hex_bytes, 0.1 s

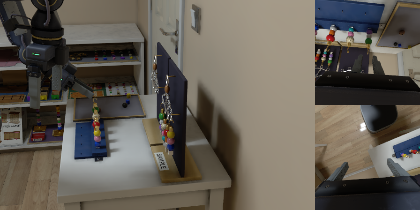R -251 326 855, -12 99 0, 14 2 99, 110. L -223 469 1241, 78 61 13, -16 0 99, 27. Base. Camera 594, 0 38 92, 100 0 0

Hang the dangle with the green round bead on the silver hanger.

8008008008008008000007FA8027F68087577F8C0F800800800
